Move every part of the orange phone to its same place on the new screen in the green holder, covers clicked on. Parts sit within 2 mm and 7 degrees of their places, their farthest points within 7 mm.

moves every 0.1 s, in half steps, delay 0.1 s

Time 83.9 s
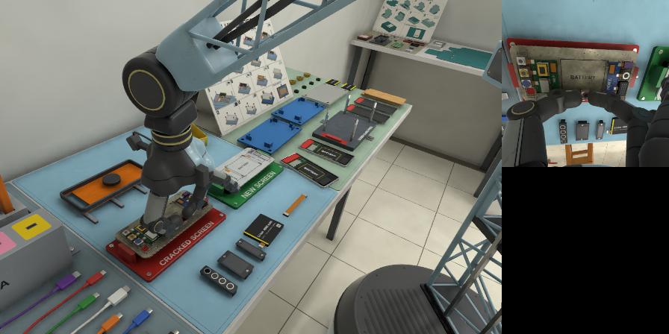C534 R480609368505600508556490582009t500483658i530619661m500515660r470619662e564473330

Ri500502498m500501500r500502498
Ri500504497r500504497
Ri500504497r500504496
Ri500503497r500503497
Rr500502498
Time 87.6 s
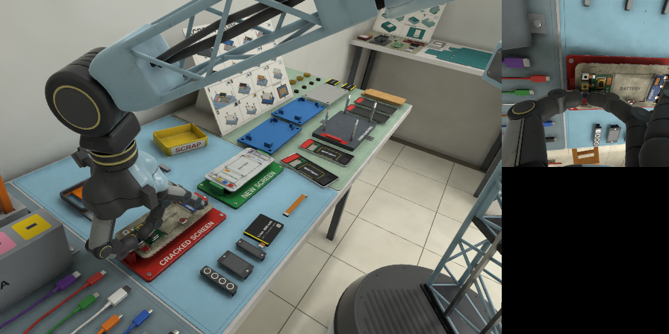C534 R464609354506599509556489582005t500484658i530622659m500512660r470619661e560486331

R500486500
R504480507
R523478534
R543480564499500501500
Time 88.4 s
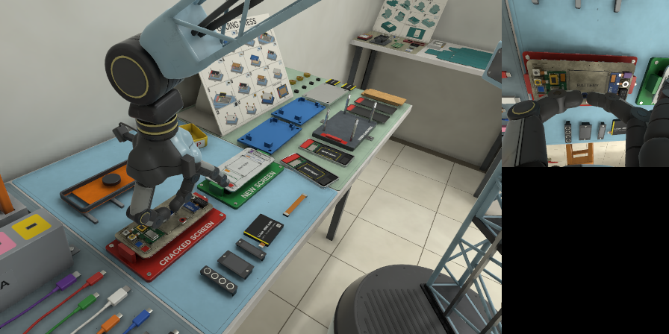C534 R476607371505600507555491583005t500484658i530622660m500512660r470619661e561473334

R501512501
R499508499
hold
hold
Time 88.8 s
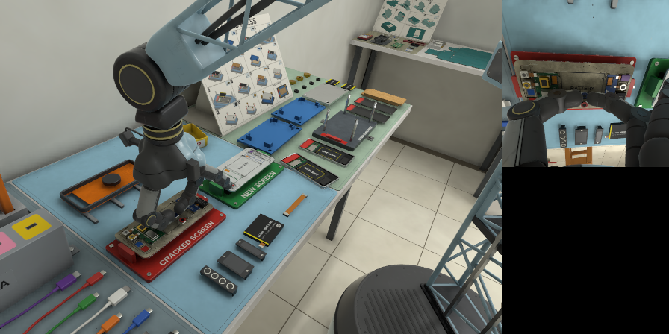C534 R476609371505600508555491583005t500484658i530622660m500512660r470619661e561474334

hold
Rm500499500
Rt500501500m500499500
Rt500499500m500501500
hold
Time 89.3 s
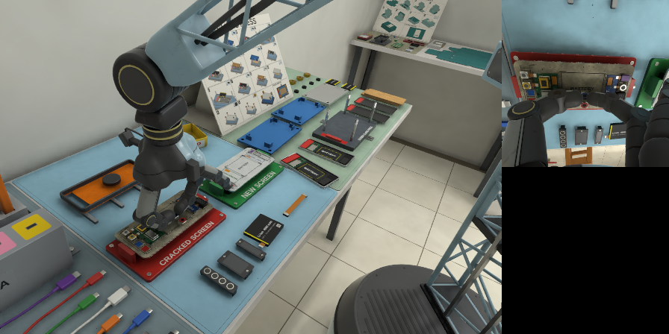C534 R476609371505600508555491583005t500484658i530622660m500512661r470619661e561474334

Rt500498500m500502500
Ri500501499m500503500r500503498
Ri500502498r500504497
Rt500500499i500503498r500504497
Ri500504497r500503498
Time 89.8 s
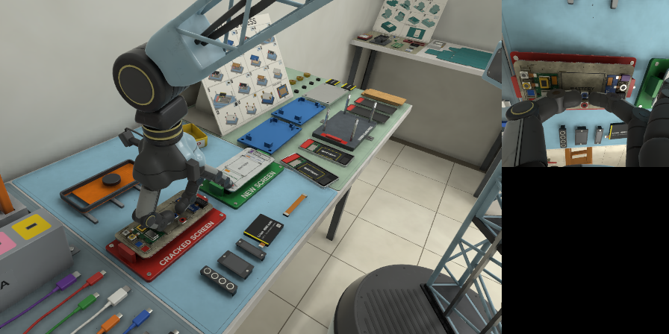C534 R476609371505600508555491583009t500482658i530621660m500515661r470622659e561474334

hold
hold
R500490500r500501499
R496482496m500499499
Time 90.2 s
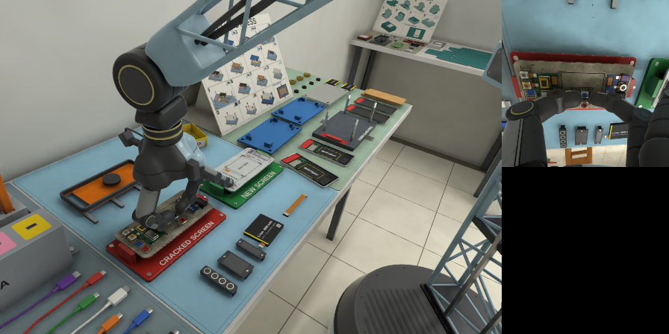C534 R476609371505600508555491583009t500483658i530624658m500515661r470623659e561474334

R471474472t500501500e504512490
R444476443503502500500m500499500e498532490
R430498426e484556499
R433520432501500499500e477570509
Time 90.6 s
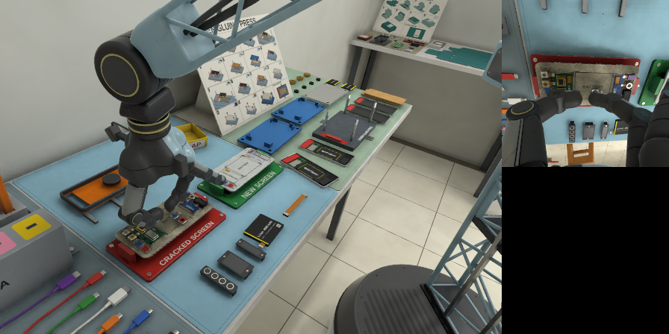C534 R468604363505599509556490582008t500483658i530624658m500514660r470623659e560480333

R458522460e483552509
R484510485500500500500e492520506
hold
hold
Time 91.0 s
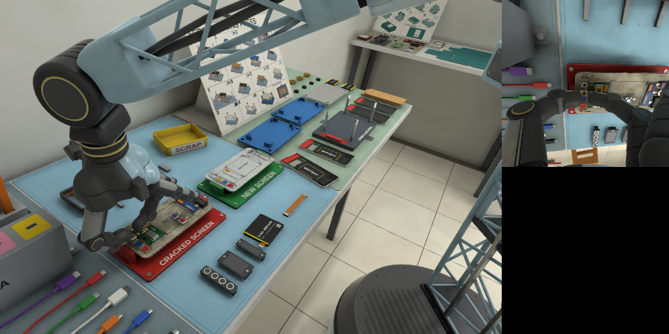C534 R461607356507599510556488582007t500484658i530624658m500514660r470623659e558487334

R500504500499502501500
R499508499
R500508500
R500506500
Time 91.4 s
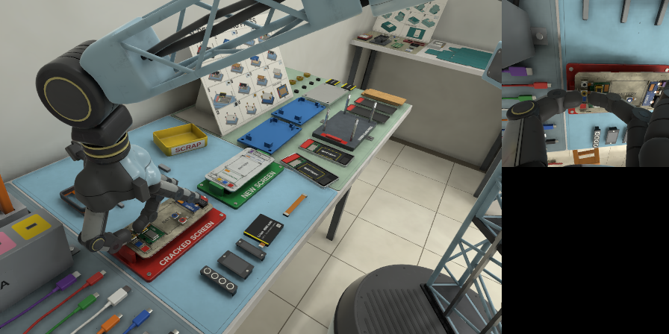C534 R461609356506599509556489582007t500484658i530624658m500514660r470623659e558487334

R500502500
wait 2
Rt500501500m500498500
Rt500504500m500495500
Rm500495500
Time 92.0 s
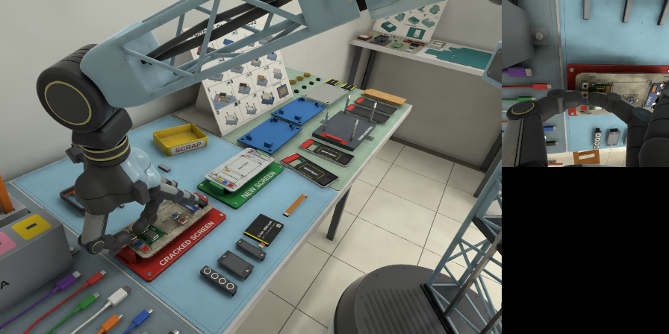C534 R461609356506599509556489582006t500484658i530624658m500513660r470623659e558487334

Rt500504500m500495500
Rt500500499i500500499m500498498r500501499
Ri500499501r500499500
hold
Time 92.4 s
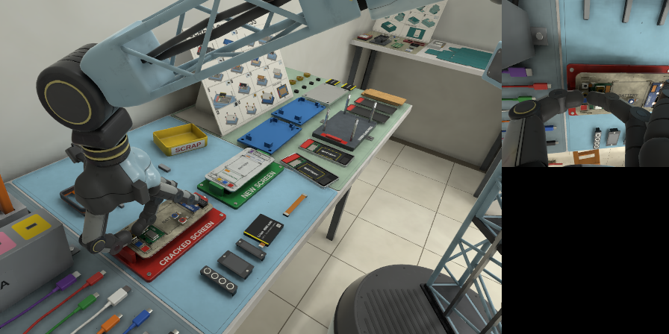C534 R461609356506599509556489582004t500485658i530621660m500512661r470621660e558487334

Ri500501499
hold
hold
R500498500i500499501r500505496
R500494500i500498502
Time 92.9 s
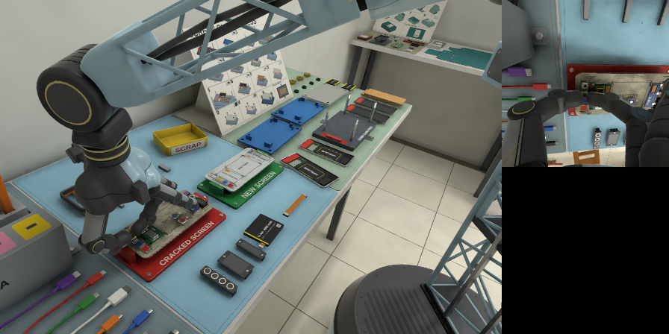C534 R461609356506599509556489582004t500484658i530622660m500511660r470617664e558487334

R500486500
R504478507i500500499m500499500r500502498
R522476535
R541482567497498500500
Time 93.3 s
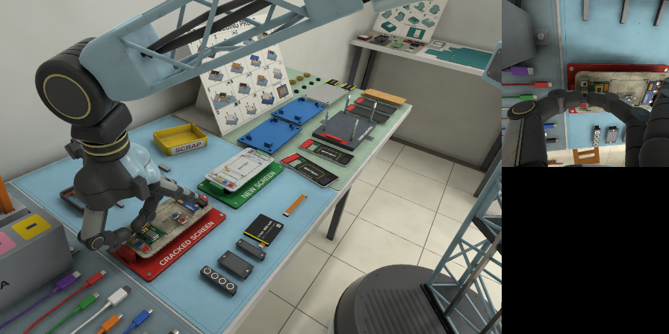C534 R461606357506599509556489582004t500484658i530619662m500512660r470621660e559483334

R551498586r500498501
R549514584499498501500i500505496e499466513
R532522553e499492504
R512518520
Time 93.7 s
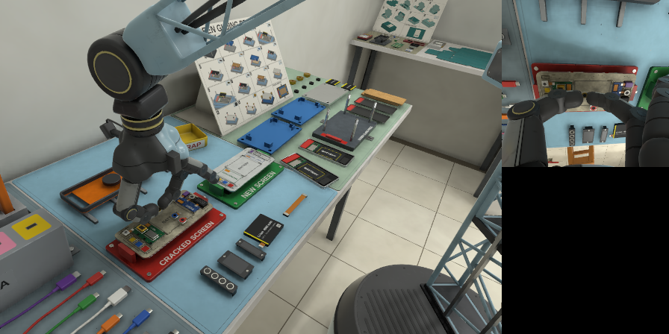C534 R471607373505600507555491583004t500484658i530618663m500512660r470619661e559475336

R501514501
R499508499
hold
R500500500
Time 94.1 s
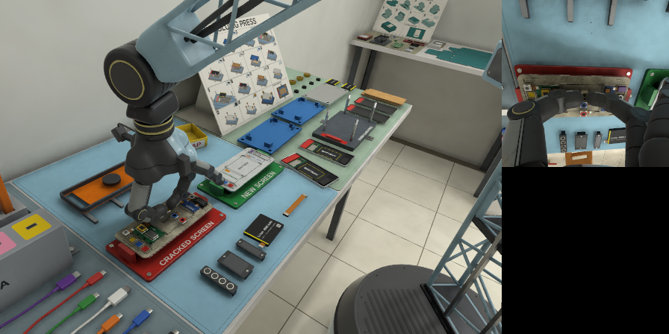C534 R472609374505600508555491583004t500484658i530621660m500512660r470619661e559477336

hold
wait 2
Rm500499500
Rt500499500m500501500
hold
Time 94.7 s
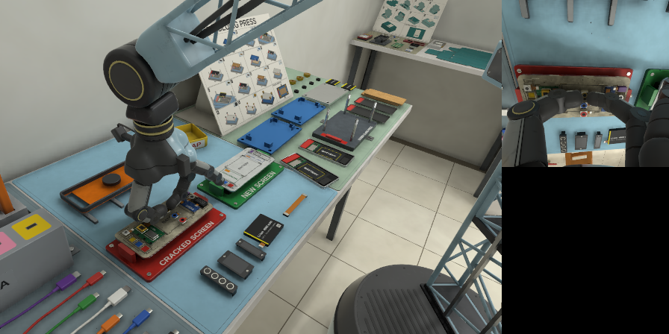C534 R472609374505600508555491583004t500484658i530621660m500512661r470619661e559477336

Rt500498500m500502500
Rt500499500i500502499m500503500r500503498
Ri500502498r500504497
Ri500503497r500504497
Rr500503498
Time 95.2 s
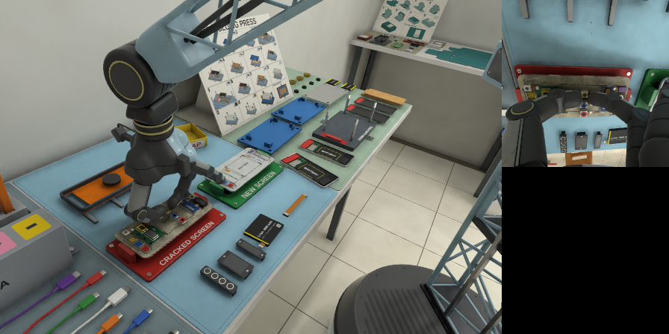C534 R472609374505600508555491583008t500483658i530621660m500515661r470623658e559477336

Ri500504496
Ri500505496
R500498500
R500492500i500503497r500501499
R496482496m500499499
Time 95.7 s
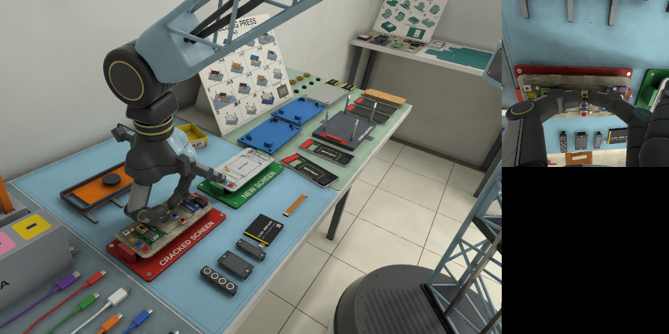C534 R472609374505600508555491583009t500483658i530625657m500515661r470623658e559477336

R473474471t500501500r500502498
R447476440501500499500
R434498425
R438522429501502499500
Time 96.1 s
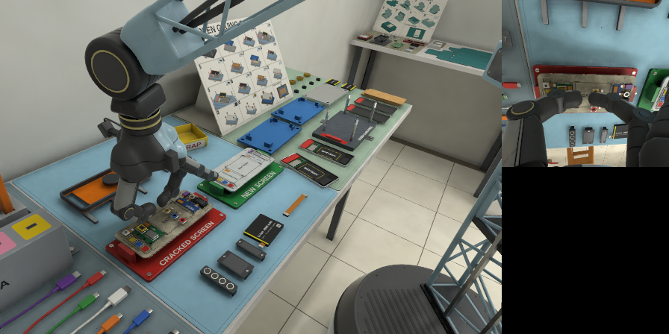C534 R464604366506599509555490583007t500484657i530625657m500514660r470623659e558481336

R461522457
R484508485500500500500
R499498499
hold
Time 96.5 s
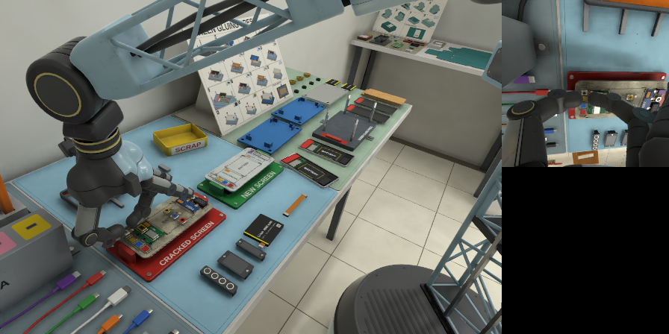C534 R458607358507599510556488582007t500484657i530625657m500514660r470623659e556488337

hold
R499500501
R499500501499498501500
R499504501
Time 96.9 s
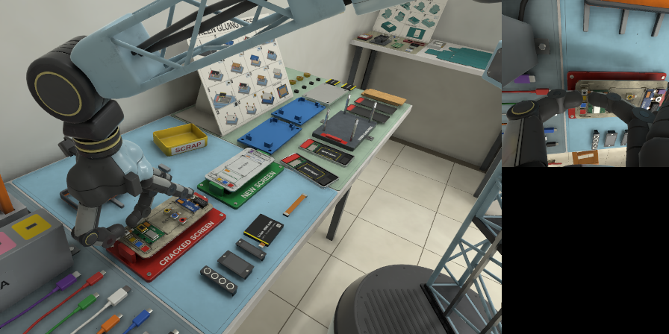C534 R457607358506599509556489582007t500484657i530625657m500514660r470623659e555488338

R500506500
R500506500
R500506500
hold
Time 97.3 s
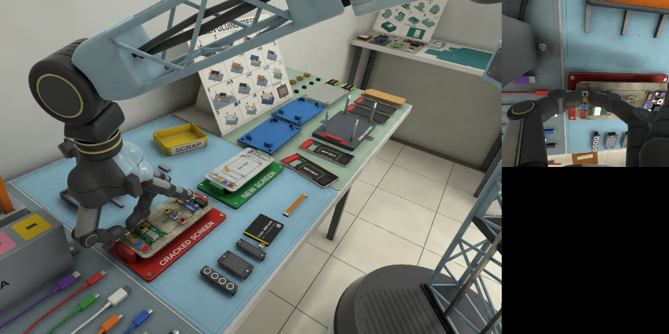C534 R457609358506599509555489583007t500484657i530625657m500514660r470623659e555488338

hold
hold
R500498503
hold
hold
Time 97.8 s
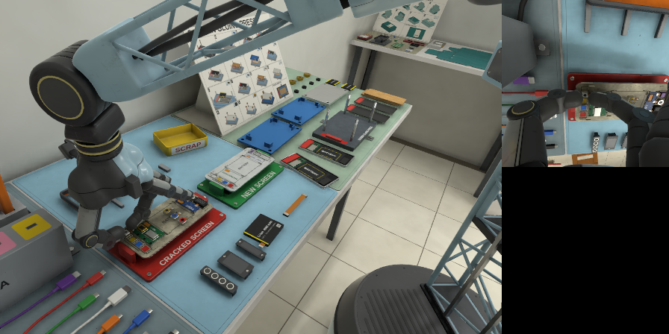C534 R457609358506599509555489583007t500484657i530625657m500514660r470623659e555488338

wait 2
Rt500503500m500497500r500502498
Rt500504500m500495500
Rt500504500
Rt500499500m500495500
Rt500499500i500499501m500500499r500502498
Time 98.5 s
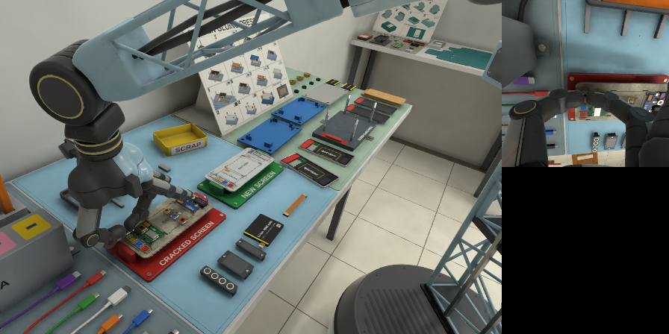C534 R457609358506599509555489583000t500487658i530625657m500510660r470622660e555488338

Ri500497503m500501500r500501499
Rt500502500i500496504m500500499r500501499
Ri500496503m500499500r500501499
Ri500499501r500501499
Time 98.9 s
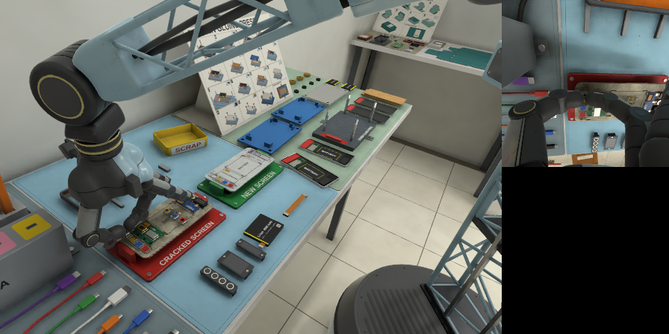C534 R457609358506599509555489583000t500486658i530622659m500509659r470620661e555488338

Ri500499500
R501498501i500498501
R501496501r500502498
R500490500t500501499
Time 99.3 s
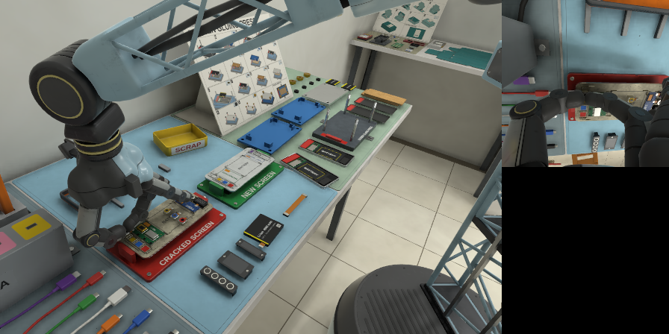C534 R457609358506599509555489583000t500487658i530619661m500509659r470619662e555488338

R500482500e501496496
R512478520e508478494
R530478555e511458497
R545488580499500501500e507450504
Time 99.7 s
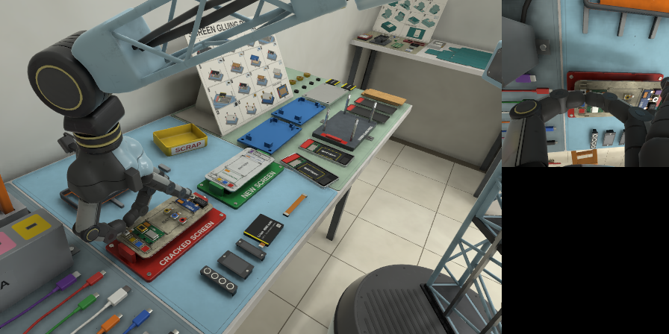C534 R459605361506599509555489583000t500487658i530619662m500509659r470617664e557483337

R549506590497502500500e502460513
R539520569
R519522535500500500500
R504516507
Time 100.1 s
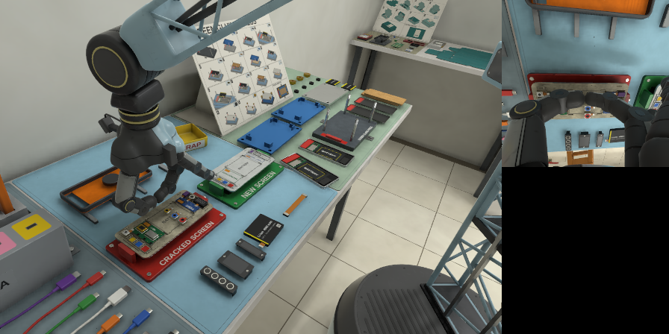C534 R468607377505600507556491583000t500487658i530619662m500509659r470617664e556477339

R500510500
R500506500
hold
hold
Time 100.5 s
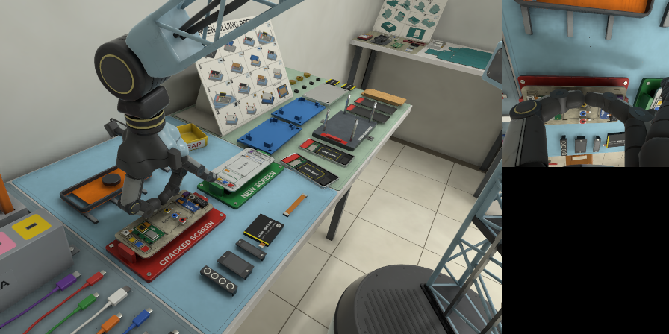C534 R468609377505600507555491583000t500487658i530619662m500509659r470617664e556479339

R500500500
hold
R500496500t500503499i500500501m500496498
R500486500t500507496i500496503m500490494r500501499
R490478482t500506497i500496503m500491495r500504497
R471472447t500501498i500501499m500498498r500505496
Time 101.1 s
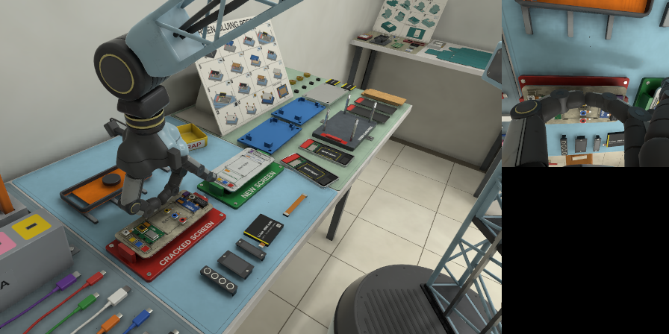C534 R468607377505600508555491583000t500489657i530617664m500507658r470616664e557477339

R455486417501500499500t500496500i500508494m500505501
R449512409503498497500t500495501i500509493m500507502r500505496
R461524431r500504496
R481516468
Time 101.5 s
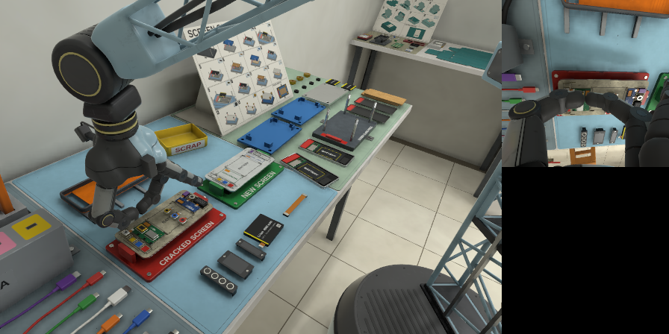C534 R459606360506599509555489583004t500485657i530624658m500512660r470621660e556487338

Rm500501500r500504496
R500498500r500503497
hold
R500502500
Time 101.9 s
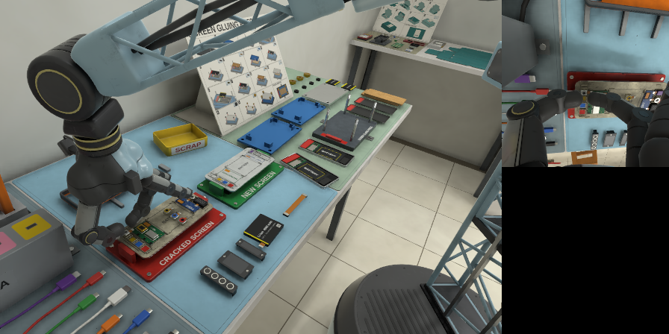C534 R457607358506599509555489583007t500484658i530625657m500514660r470620661e555487338

R501504501r500503497
R501506501e501508496
R501506501r500503497
R500506500r500503497
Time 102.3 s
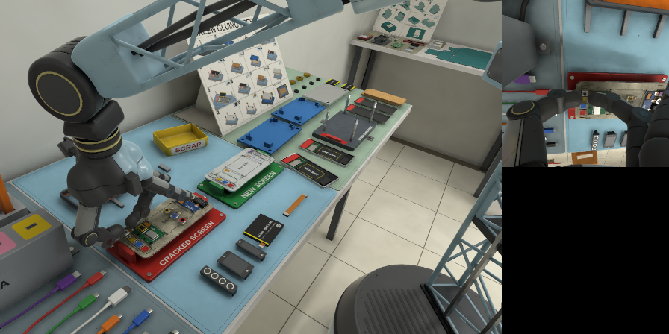C534 R457608358506599509555489583007t500484658i530625657m500514660r470618663e555488338

R500506500r500503497
Rr500503497
R500502500r500504496
hold
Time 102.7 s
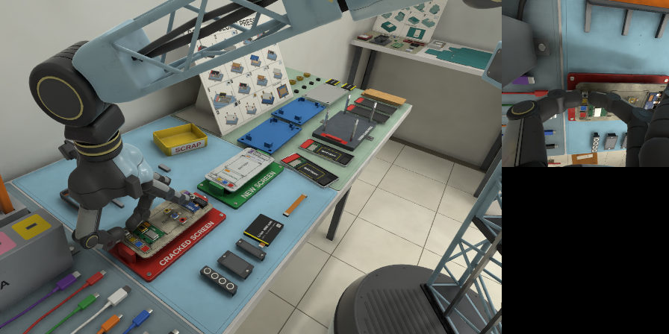C534 R457609358506599509555489583007t500484658i530625657m500514660r470615665e555489338

Rr500506495
hold
Rt500504500m500497500r500509492
Rt500505500m500495500
Rt500505500
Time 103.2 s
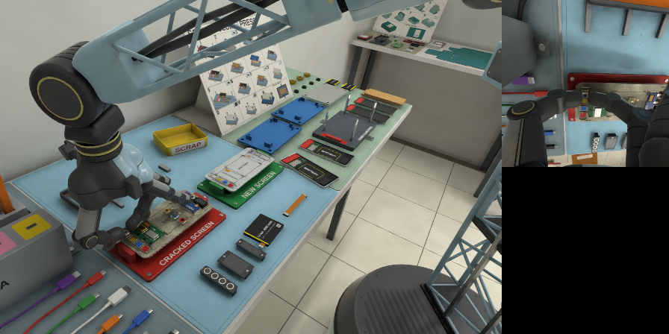C534 R457609358506599509555489583004t500485658i530625657m500512660r470619662e555489338

Rt500500499m500499499
Ri500499501r500503497
Ri500498502
Ri500497502r500502498
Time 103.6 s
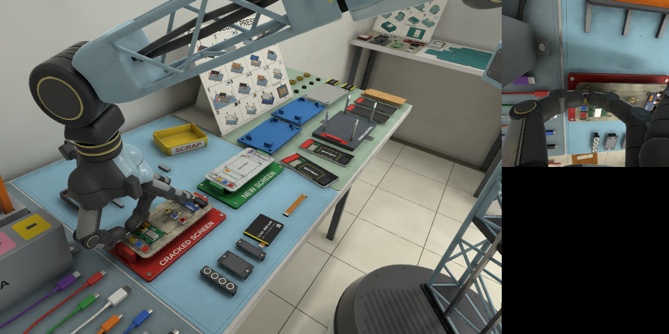C534 R457609358506599509555489583003t500486658i530624657m500512660r470619662e555489338

Ri500498502
Rt500501500i500499501r500503497
Ri500497502
Ri500499501
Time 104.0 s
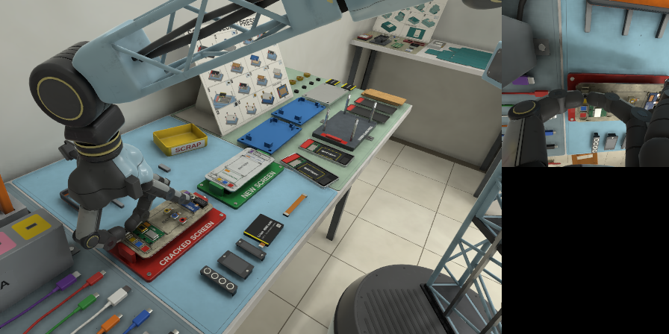C534 R457609358506599509555489583003t500485658i530621660m500512660r470617664e555489338

R500498500
R500496500i500499501r500505496
R501490501i500499500
R501482501
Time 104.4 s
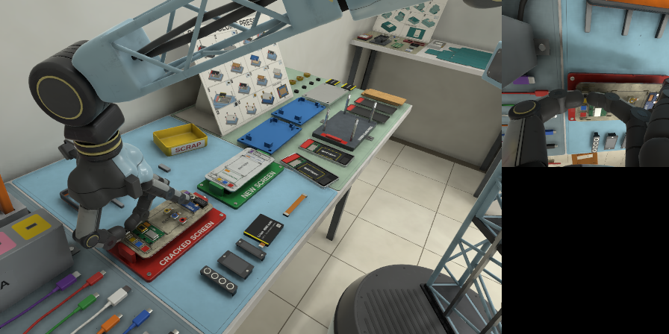C534 R457608358506599509555489583003t500486658i530619662m500512660r470620661e555488338

R512476520i500499500
R529476553
R544488581499502501500
R549508590e503462508
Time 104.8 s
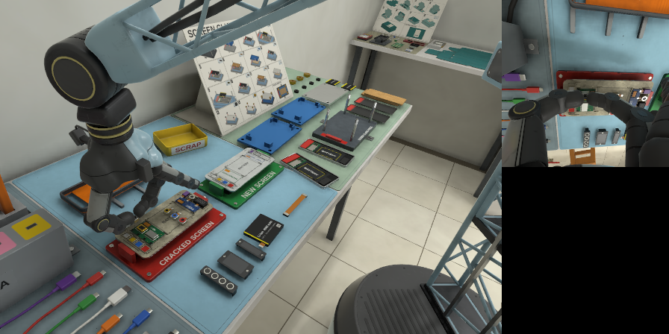C534 R463605368505600508555490583003t500486658i530619661m500512660r470621660e557480338

R539522569e500486506
R519524532500500500500
R504516507
R500510500
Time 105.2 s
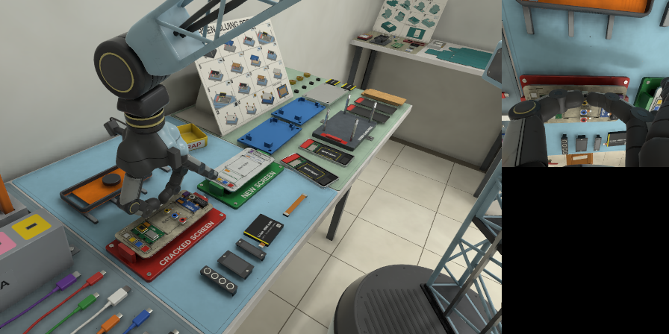C534 R468609376505600507556491583003t500486658i530619662m500512660r470621660e556478339

R500506500
hold
hold
hold
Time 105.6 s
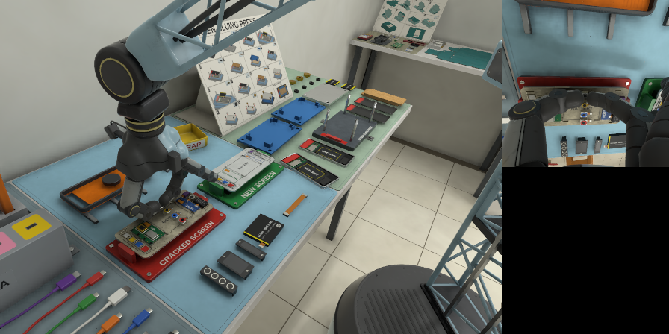C534 R468610376505600507556491583003t500486658i530619662m500512660r470621660e556479339

hold
Rt500500499m500499500
Rt500499500m500501500
hold
Rt500498500i500501499m500502500
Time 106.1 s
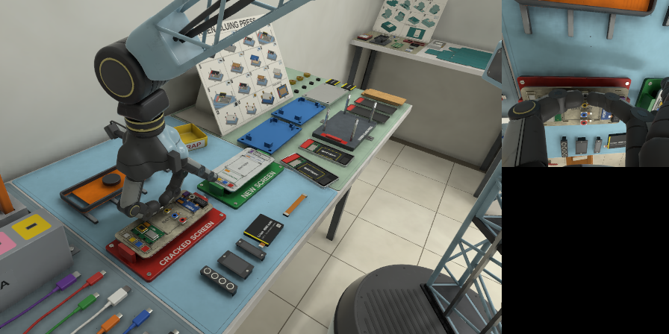C534 R468610376505600507556491583005t500485658i530619661m500513660r470621660e556479339

Ri500503498r500502498
Rt500499500i500505497r500503497
R500494500i500504497
R500486500i500502498r500504496
R501474501500496500500t500497500i500501499m500503500r500505496
R501464501500492500500
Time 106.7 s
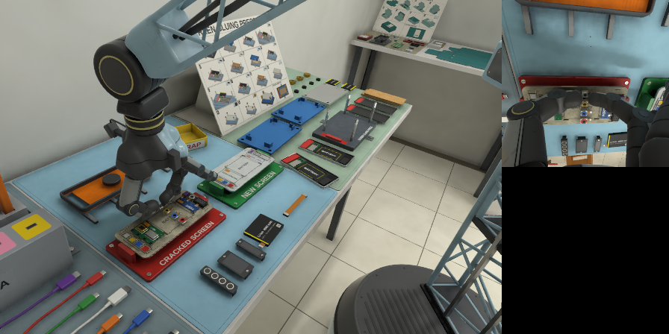C534 R468608376505600507555491583007t500484658i530623658m500514660r470621661e557477339

R504462501500480500500t500498500i500501499
R509468503500464500500r500501499
R513482504500446500500
R514490505500432500500e509464506
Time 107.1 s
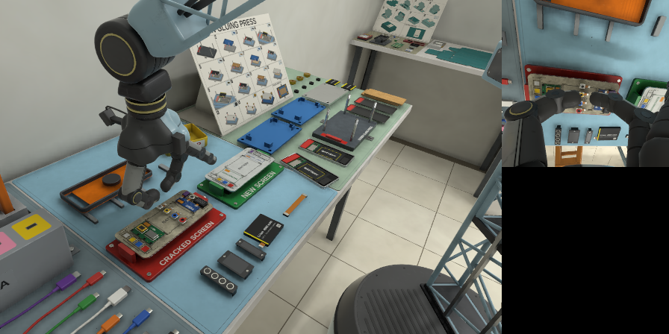C534 R469601377503600508538491592012t500482658i530624657m500517660r470625657e559469340

R517496505500422500500
R518498504500420500500
R518498507499420499500
R518500507500420497500
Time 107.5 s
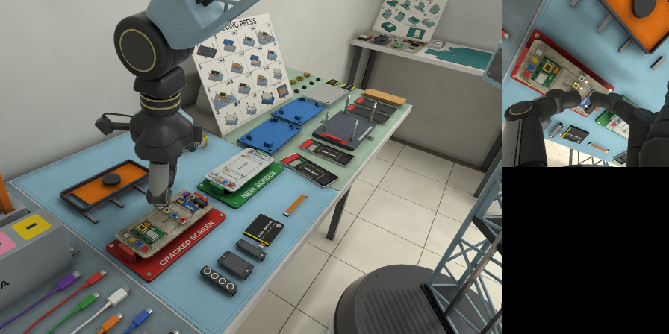C534 R472600378498600508483492598012t500482658i530625657m500517660r470625657e560460344

R517500505500420500500
R517500505500420500500e498458540
R518498507499420499500
R518500507500420497500
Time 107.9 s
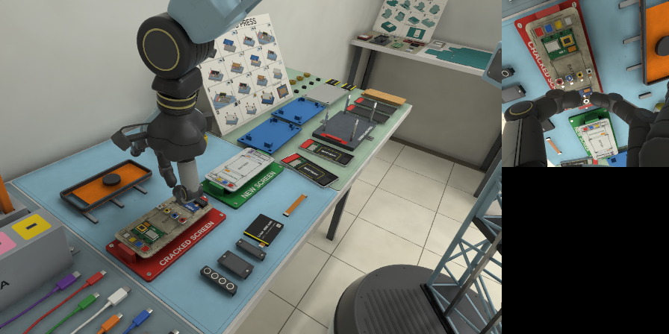C534 R476600379494600506431492572012t500482658i530625657m500517660r470625657e559450353

R517500508499420499500
R518500507499420499500
R517498508499420499500
R517498505499420499500
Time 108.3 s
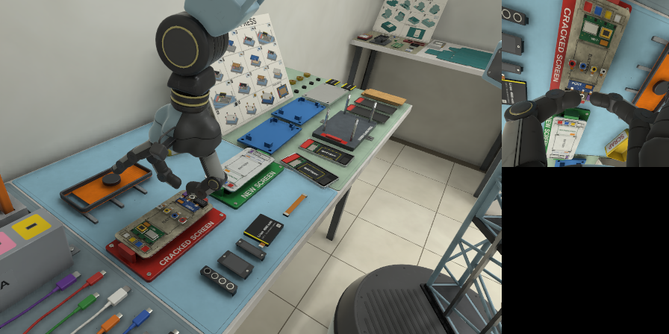C534 R479600380493600502403492521012t500482658i530625657m500517660r470625657e557443367

R517500505500420500500e492478560
R516500507501420499500
R518502507500420497500
R516500507500420497500
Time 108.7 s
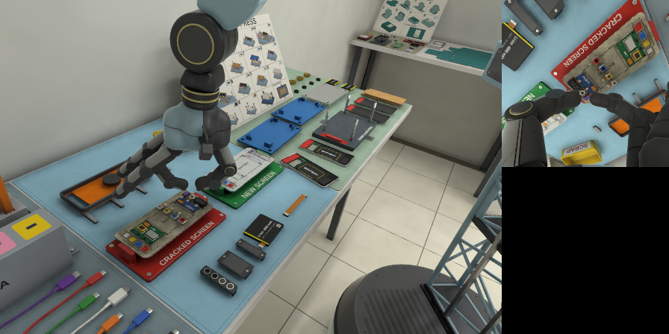C534 R483600381493600498407493463012t500482658i530625657m500517660r470625657e556439379

R514504508499426499500
R513512504499438499500
R510524504500454500500
R506534503500472500500
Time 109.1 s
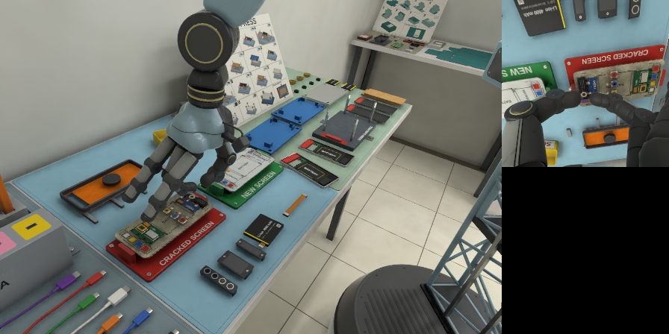C534 R486602382496600495437493423012t500482658i530625657m500517660r470625657e554439389

R504530501500488500500
R500516500
R501504499500500500500
hold
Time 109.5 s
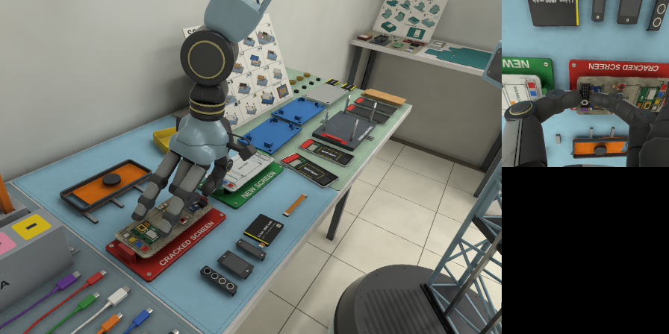C534 R486607383496600495444494417012t500482658i530625657m500517660r470625657e552441391

hold
R500500500
R499502499
R499508499
R500512500
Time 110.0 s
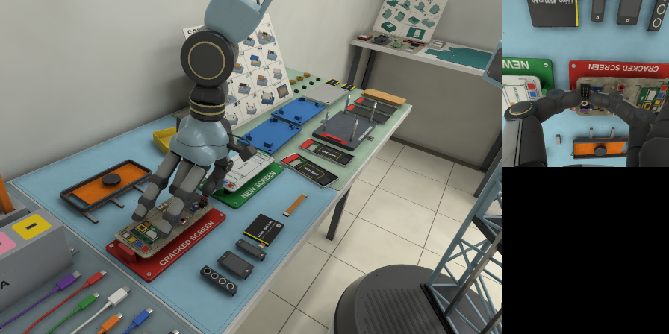C534 R486607382496600495444494417012t500482658i530625657m500517660r470625657e552442390

R500510500
R500506500
hold
hold
